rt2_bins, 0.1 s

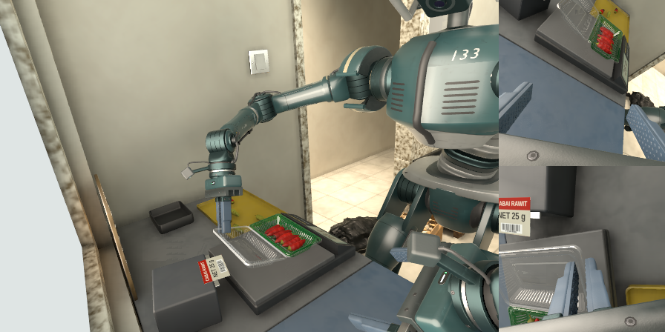R 554 -217 87, 29 36 -89, 10 -93 -34, 10. L 485 147 131, -5 -85 -52, -94 -14 32, 110. Base. Camera 780 341 438, -47 -82 -32, -84 52 -12

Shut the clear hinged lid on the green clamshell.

0 127 128 131 128 114 128 237 128 128 128 128 128 128 0 128 128 128
